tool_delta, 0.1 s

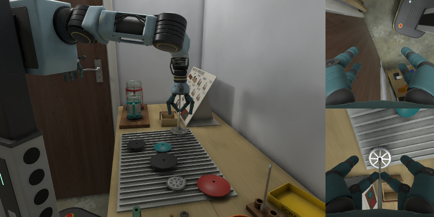R 77 314 906, 0 100 -8, -100 0 2, 78, tips 19 -47 131, 19 47 131, -19 8 130, -19 -8 130. L -513 202 1178, 0 100 0, -17 0 -99, 80, tips 19 48 131, 19 -48 131, -19 -48 131, -19 48 131. Base. Camera 1201, 0 32 95, 100 1 0

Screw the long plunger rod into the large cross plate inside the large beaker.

R499509502496501554501t500501500i500500500m500486493r500514493 L500500500500500500501t500500500i500500500m500500500r500500500 B500500500
